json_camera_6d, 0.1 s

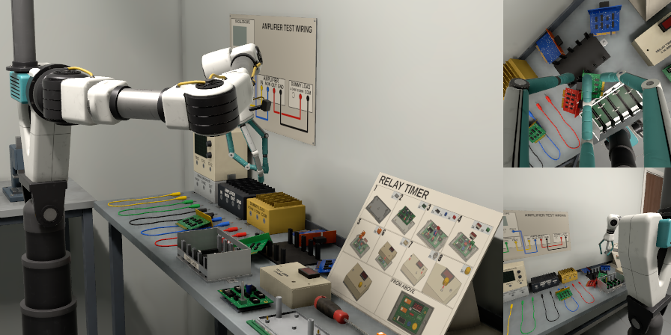R 13 19 2081, 31 90 31, -65 44 -62, 42, tips 0 -31 200, 27 15 199, 18 -10 183. Base. Camera 676, 0 -98 -21
{"arm": {"position": [0.013, 0.019, 2.081], "rotation": [0.697, 0.011, -0.717, -0.647, 0.441, -0.622], "gripper": 0.042, "thumb": [0.000, -0.031, 0.200], "index": [0.027, 0.015, 0.199], "middle": [0.018, -0.010, 0.183]}, "base": [0.000, 0.000, 0.000]}

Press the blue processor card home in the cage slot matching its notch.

{"arm": {"position": [0.013, 0.018, 2.081], "rotation": [0.697, 0.011, -0.717, -0.647, 0.441, -0.622], "gripper": 0.046, "thumb": [0.000, -0.032, 0.199], "index": [0.027, 0.016, 0.200], "middle": [0.023, -0.013, 0.175]}, "base": [0.000, 0.000, 0.000]}
